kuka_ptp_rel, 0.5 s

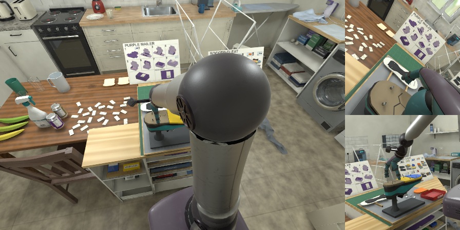R joints -28 12 -22 119 -16 14 29, 510 47 241, 0 0 -100, 99 -11 0, 96, tips 15 -9 124, 24 102 125, 6 103 125, -10 40 66, -21 39 59. Torso joints 793. Base. Camera 16 130 796, 62 -21 -76, -31 -95 0

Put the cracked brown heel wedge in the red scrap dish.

PTP_REL {A1 -0.30, A2 1.95, A3 -0.47, A4 0.89, A5 -0.29, A6 -2.70, A7 0.93}
